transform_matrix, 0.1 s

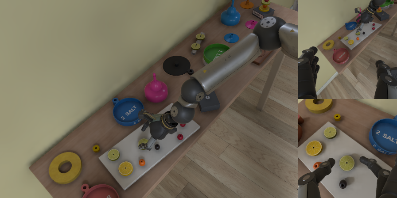R 641 15 929, 54 31 -78, 53 -85 3, 56, tips 0 -38 145, 23 102 129, 0 36 147, -23 102 129. L 409 344 1122, 66 -54 -52, -74 -59 -32, 126, tips 0 76 145, 23 -74 147, 0 -74 147, -23 -74 147. Base. Camera 240 362 1816, 44 -44 -78, -78 -62 -9
right matrix: 0.651 0.530 0.543 0.641 0.430 -0.847 0.311 0.015 0.625 0.031 -0.780 0.929; gripper: 0.056; thumb: 0.000 -0.038 0.145; index: 0.023 0.102 0.129; middle: 0.000 0.036 0.147; ring: -0.023 0.102 0.129
left matrix: 0.130 -0.739 0.661 0.409 -0.597 -0.590 -0.543 0.344 0.792 -0.324 -0.518 1.122; gripper: 0.126; thumb: 0.000 0.076 0.145; index: 0.023 -0.074 0.147; middle: 0.000 -0.074 0.147; ring: -0.023 -0.074 0.147
base: 0.000 0.000 0.000

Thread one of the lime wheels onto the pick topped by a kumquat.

right matrix: 0.651 0.530 0.543 0.641 0.431 -0.847 0.311 0.016 0.625 0.031 -0.780 0.928
